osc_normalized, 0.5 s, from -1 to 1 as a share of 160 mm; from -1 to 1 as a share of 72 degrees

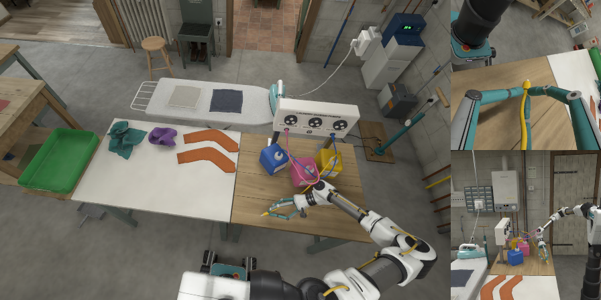R 394 -176 39, -22 78 -59, 75 52 40, 6, tips 0 -11 199, 8 5 198, -6 4 199. Base. Camera 46 0 1151, 52 8 -85, 15 -99 -1

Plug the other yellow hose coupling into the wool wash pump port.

[-0.006, -0.141, 0.072, -0.012, -0.016, -0.021, 1.00, 0.000, 0.000, 0.000, 0.000, 0.000, 0.000, 0.000, 0.000, 0.000, 0.000, 0.000, 0.000]
